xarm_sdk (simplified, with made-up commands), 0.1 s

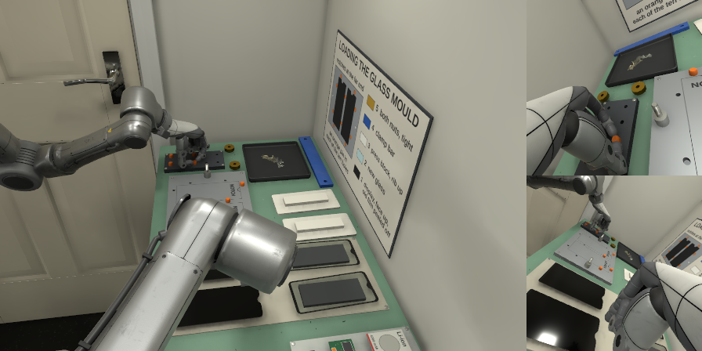R 638 -58 92, 2 12 -99, 17 98 12, 0, tips 22 47 87, 19 51 134, 7 47 80, -11 44 72. L 546 419 2, 9 -3 -100, -82 -58 -5, 1, tips 18 -37 121, 19 -63 123, 7 -47 72, -11 -45 64. Base. Camera 581 -498 611, 14 80 -58, 99 -15 2
right.set_servo_cartesian([638.3, -58.4, 92.1, 172.8, -0.1, 170.0])
right.set_gripper_position(0)
right.move_thumb(22.4, 47.3, 86.7)
right.move_index(19.1, 50.8, 134.3)
right.move_middle(6.6, 46.9, 80.4)
right.move_ring(-10.8, 43.7, 71.6)
left.set_servo_cartesian([546.1, 418.7, 1.8, -176.9, -4.1, -55.0])
left.set_gripper_position(12)
left.move_thumb(17.6, -37.3, 120.9)
left.move_index(19.2, -62.8, 122.5)
left.move_middle(7.2, -47.2, 71.7)
left.move_ring(-11.1, -44.6, 64.1)
base.move(0.0, 0.0, 0.0)

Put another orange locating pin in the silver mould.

right.set_servo_cartesian([638.7, -58.1, 91.8, 172.9, -0.2, 170.0])
right.set_gripper_position(1)
right.move_thumb(22.6, 47.9, 86.9)
right.move_index(19.0, 51.8, 134.9)
right.move_middle(6.5, 46.7, 80.4)
right.move_ring(-10.8, 43.3, 71.7)
left.set_servo_cartesian([547.2, 419.0, 5.6, -176.9, -4.1, -55.1])
left.set_gripper_position(3)
left.move_thumb(17.4, -38.4, 121.0)
left.move_index(19.3, -62.4, 122.2)
left.move_middle(7.1, -47.2, 72.4)
left.move_ring(-11.1, -44.4, 64.1)
base.move(0.1, 0.1, 0.0)
